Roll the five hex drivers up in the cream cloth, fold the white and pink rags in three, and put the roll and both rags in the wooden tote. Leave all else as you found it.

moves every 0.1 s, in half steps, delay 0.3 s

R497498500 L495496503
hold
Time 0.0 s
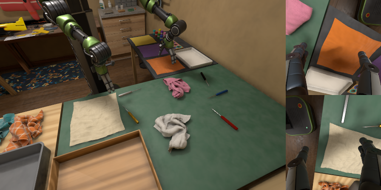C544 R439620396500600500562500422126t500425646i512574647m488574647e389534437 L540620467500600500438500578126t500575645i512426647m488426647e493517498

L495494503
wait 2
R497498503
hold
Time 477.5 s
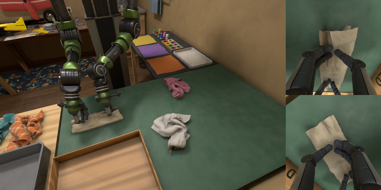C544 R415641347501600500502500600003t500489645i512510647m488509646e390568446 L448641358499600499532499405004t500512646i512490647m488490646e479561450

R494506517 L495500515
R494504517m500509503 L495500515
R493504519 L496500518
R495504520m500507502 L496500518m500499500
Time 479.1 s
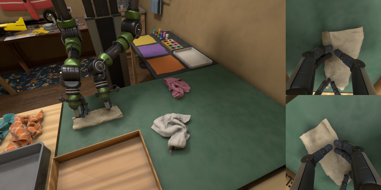C544 R411641356500600500502500600004t500489645i512510647m488509646e387568455 L445641368499600499532500405004t500511646i512490647m488490646e480564458

hold
R499494502t500497500i500503500m500505501 L502494501t500504500i500495500m500496500
R499488502t500489500i500511500m500515501 L502488501t500511501i500486500m500488500
R499478502 L503478503m500489500
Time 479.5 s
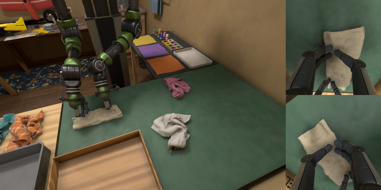C544 R411641357500600500502500600004t500489645i512510647m488509646e387568456 L444641369499600499532500405004t500511645i512491646m488490646e480564459

R497472501m500508500 L505472504i500492500m500493500
R492470499 L511470506t500503500i500498500
R487474495i500501500m500499500 L515474505
R480478491 L524480504
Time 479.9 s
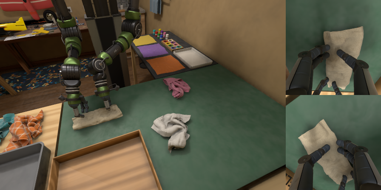C544 R411640357500600500502500600021t500481645i512518647m488519647e387568456 L444640369499600499532500405021t500519646i512481646m488481646e481564459

R473484486 L532484505
R468486482 L538488507
R468488482 L540488508
R471490486 L533490507
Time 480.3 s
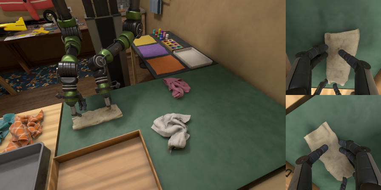C544 R409635356500600500502500600026t500478645i512521647m488521647e387568457 L446635369499600499532500405026t500522646i512479646m488479646e482565461

R478492490 L525492507
R487494495 L515496505
R494496498 L508498503
hold
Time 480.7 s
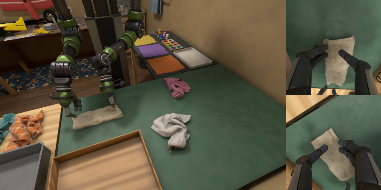C544 R404634353500600500502500600026t500478645i512521647m488521647e388568456 L452634370499600499532500405026t500522646i512479646m488479646e485566464

hold
hold
L506500502499500504500t500509500i500492500m500491500
L512502502497500509500t500512500i500488500m500488500
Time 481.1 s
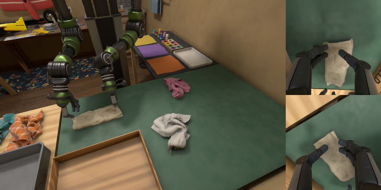C544 R402633352500600500502500600026t500478645i512521647m488521647e388568455 L454633370499600499532500405026t500522646i512479646m488479646e486566465

L520504503495500515500
L527506503493500521500
L531508502491500525500
L534510501491500526500
L534510501490498528500
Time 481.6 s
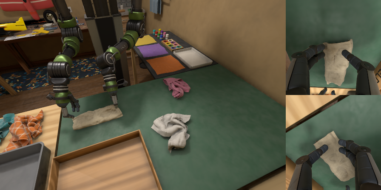C544 R402633352500600500502500600026t500478645i512521647m488521647e388568455 L456634370495600498532500405046t500532646i512469647m488470647e487567466

L531510502488500528500
L531508502488500528500
L531510502491500526500
L531510502491500526500
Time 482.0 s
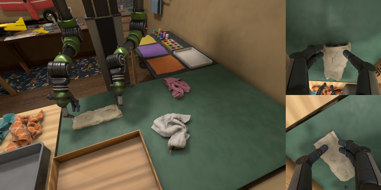C544 R402633353500600500502500600026t500478645i512521647m488521647e388568455 L460635370481598494532500405050t500534646i512467646m488467646e491568472

L531510502491500526500
L527508501492500523500
L523506502493500519500
hold
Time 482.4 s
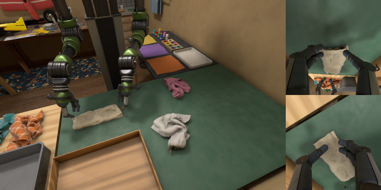C544 R402633353500600500502500600026t500478645i512521647m488521647e388568455 L465637370466593489532500405050t500534646i512467646m488467646e493568477

L508502503
hold
hold
hold
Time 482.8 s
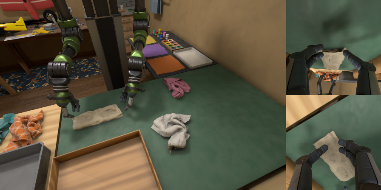C544 R402633353500600500502500600026t500478645i512521647m488521647e388568455 L469638370455588485532500405050t500534646i512467646m488467646e494568479

R502498501502500501500t500496500i500504500m500504500 L494496500503500497500t500504500i500496500m500496500
R506496500506500502500t500488500i500512500m500512500 L490494499506500494500t500510500i500490500m500490500
R511496498509502503500t500480500i500520500m500520500 L483490494512502489500
R514496496513502505500t500482500i500518500m500518500 L479486493518502485500
R515496495515502505500 L475484491522504485500
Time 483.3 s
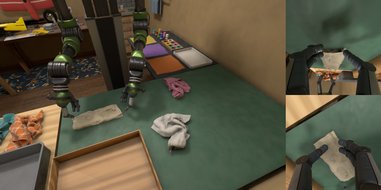C544 R402633353500600500502500600027t500477645i512522647m488522647e388568455 L469638370455588485532500405051t500535646i512466646m488467646e494568479

R515494495517502506500 L474484491525504483500
R517494493517502506500 L474482491525504483500
R518494496517502506500 L474482491524504481500
R518494496517502506500 L473484493524504481500
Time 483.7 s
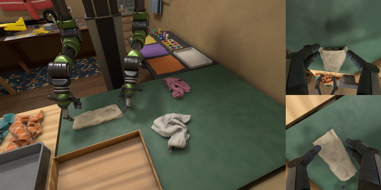C544 R404633352498600507503493600066t500457646i512541647m488541647e389568450 L466637369461592494531506405069t500543646i512457646m488458646e493568473

R518492496515500505500 L473484493523504483500
R517492495515500505500 L473484493525504483500
R517492493515502505500 L474484491525506483500
R517494495517502506500 L474484491525506483500
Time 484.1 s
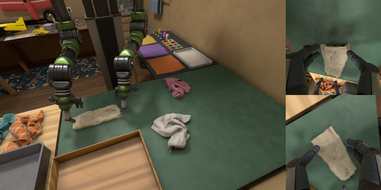C544 R407632351495599516504484599069t500456646i512542647m488542647e390568443 L462634368471595507530516406069t500544646i512457646m488458646e490566464

R519494494517502506500 L474484491523504483500
R516500497514502507500 L477490494520504486500
R511504498511502506500 L479498495515502488500
R506512500 L484510497509502493500
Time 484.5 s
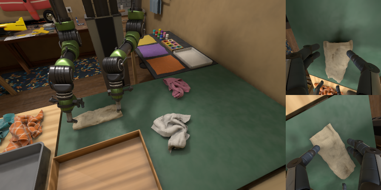C544 R410631350492596525506475597069t500456646i512542647m488542647e392568437 L457632366481596522529527408069t500544646i512457646m488458646e486563453

R504520501 L486516497
R503524503 L488522498
R501524503 L490524499
R501520503 L492522499
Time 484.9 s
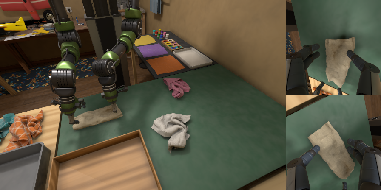C544 R412632349489594532507469595069t500456646i512542647m488542647e394567431 L454632365488594531530533411069t500544646i512457646m488458646e482560445

R502516501 L494516500
L496508501
R501504503 L499504502
hold
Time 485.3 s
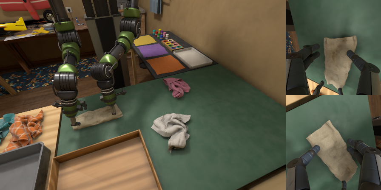C544 R412636350489594532508468595069t500456646i512542647m488542647e395567431 L452636365489594532530534411069t500544646i512457646m488458646e480558443

hold
hold
R500500500 L501500503
R500502500 L502504501
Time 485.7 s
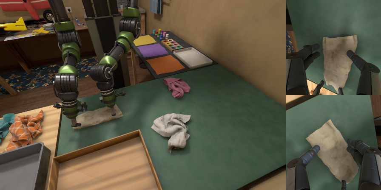C544 R412637349489594532508468595069t500456646i512542647m488542647e395567430 L451637364489594532530534411069t500544646i512457646m488458646e480558442

R500506500 L502506501
R501508503 L502508501502500501500
R501510503501500498500 L501510503
R501510503 L501510503
R499508502 L501508503
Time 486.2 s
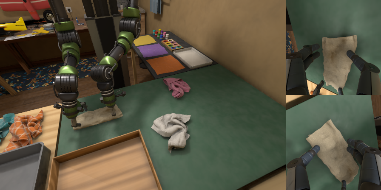C544 R412638349489594532507469595069t500456646i512542647m488542647e395567430 L452638364489594532530533411069t500544646i512457646m488458646e480558442

R499506502 L502506501
hold
R502502501
L499500502
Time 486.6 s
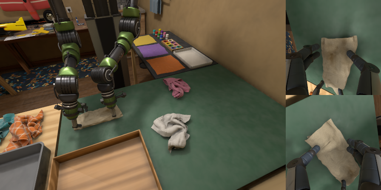C544 R412640349490594533507468594069t500456646i512542647m488542647e395567430 L452639364489594533530535411069t500544646i512457646m488458646e480557441

hold
hold
hold
L501498503
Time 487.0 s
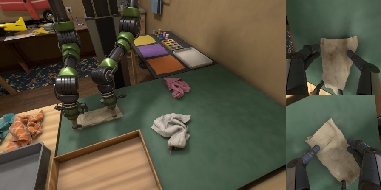C544 R412640349490594532507468595069t500456646i512542647m488542647e395567429 L452640364488594533530534411069t500544646i512457646m488458646e480557440

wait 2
R499500502 L501500503
R499502502 L501504503
R501506503 L501506503
R501506503 L501506503
L501504503
R501504504
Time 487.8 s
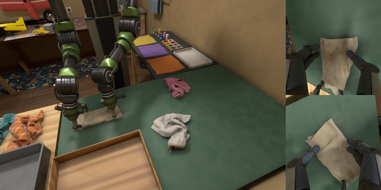C544 R412641349490594532507468595069t500456646i512542647m488542647e395566429 L452640364489594532530534411069t500544646i512457646m488458646e480557440

hold
Lt500501500
hold
hold
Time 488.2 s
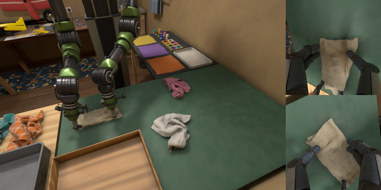C544 R412641349490594532507469595069t500457645i512542647m488542647e395566429 L452641364489594532530534411069t500543646i512457646m488458646e480557440

R502502501 L503502499
R503502499 L503502497
R504502495t500498500 L505500493t500502500
R505502493 L503500491
R505502491 L505500487t500503500
R506500489 L505500487t500503500
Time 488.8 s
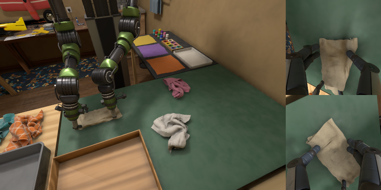C544 R412641349489594532507469595068t500457645i512542647m488542647e395566429 L452641364489594532530534411068t500543645i512457646m488458646e480557440

R507500487t500496501 L507500487
R507500487t500495501 L507500487t500503500
R507500487 L507500487
R504500489t500494500 L507500487t500504500
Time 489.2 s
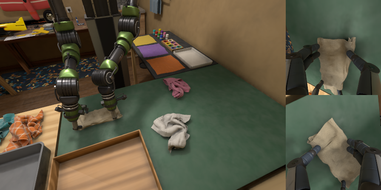C544 R413641347489594532507468595067t500458645i512542647m488542647e395566427 L452641362489594532530534411069t500543645i512457646m488458646e479555437

R504500489t500494500 L507500487
R505502487t500494500 L507500487
R506502489t500494500 L504500489
R505502491t500493500 L505500491
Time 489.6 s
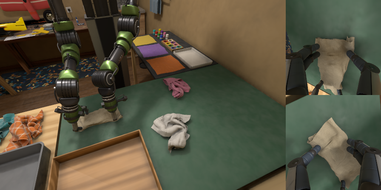C544 R413641345489594532507468595067t500458646i512542647m488542647e396566425 L453641360489594532530534411069t500543645i512457646m488458646e479554435

hold
hold
hold
hold
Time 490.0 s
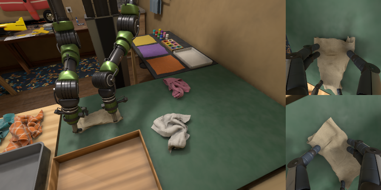C544 R414641344489594532507468595068t500457646i512542647m488542647e397565423 L454641357489594532530534411070t500544645i512457646m488458646e479552433

Rt500493500
hold
Rt500492500
hold
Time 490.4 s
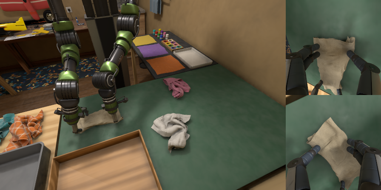C544 R414641343489594532507469595068t500457646i512542647m488542647e397565423 L454641357489594532530534411070t500544645i512457646m488458646e479552432

R500500500t500492499
R500496500
R500492500
R502482501t500496500 L500500500
R501474503t500499500 L501500498
R503472503t500504501 L502500494
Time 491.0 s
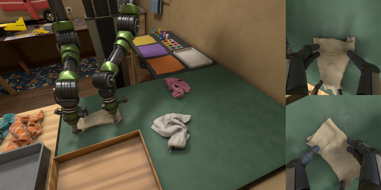C544 R414641343489594532507469595072t500453645i512542647m488542647e397565423 L454641357489594532530534411070t500544645i512457646m488458646e479552432

R505474504t500506501 L505500491
R508482501 L506500489t500504501
R509488499t500503500 L506500489
R511492500 L506500489
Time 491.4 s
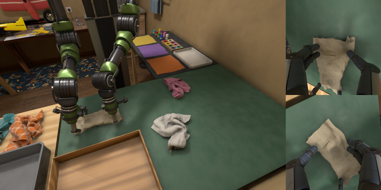C544 R414638343490594532507468595075t500450645i512542647m488542647e397565424 L454641356489594532530534411070t500544645i512457646m488458646e479552432

R513492500 L507500487
R513492500 L507500487
R513492500 L507500487t500505500
R513494500 L506500489
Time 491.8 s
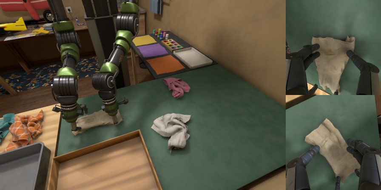C544 R415636343490594532507468595070t500455646i512542647m488542647e397565423 L455641354489594532530534411069t500543646i512457646m488458646e479550429

R513494500 L506500489t500505499
R510494501 L505500491
R508496501 L505500493
L504500495
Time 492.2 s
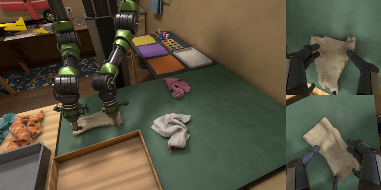C544 R417635343490594532507468595069t500456646i512542647m488542647e398565423 L456641352489594532530534411069t500544646i512457646m488458646e478548426

R504498501
hold
Lt500503500
hold
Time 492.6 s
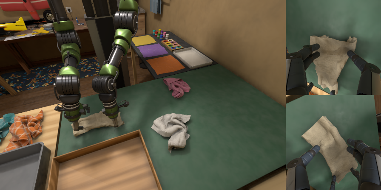C544 R419634343490594532507468595069t500456646i512542647m488542647e398565423 L456641350489594532530534411071t500545645i512457646m488458646e478546424

hold
R494496500499502497500t500505500i500495500m500495500 L503492503t500493500i500508500m500508500
R486494497496506494500 L503484503t500488500i500512500m500512500
R477492494493510489500t500505500i500495500 L501472503t500488500i500512500m500512500
